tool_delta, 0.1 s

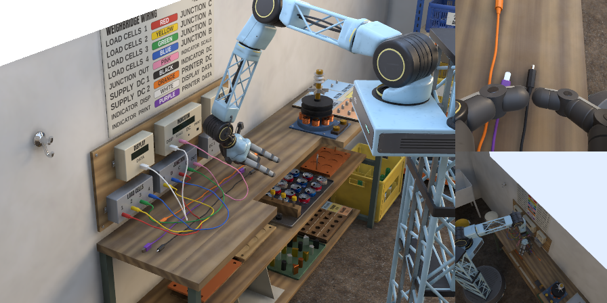R 86 1187 2246, 41 76 50, 85 -11 -51, 2, tips 0 -14 157, 30 118 163, 0 11 160, -30 119 162. Base. Camera 2041, 0 45 89, 100 -1 0

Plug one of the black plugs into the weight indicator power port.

R489484511499505496517t500492500i500507494m500510500r500504496 B500500500
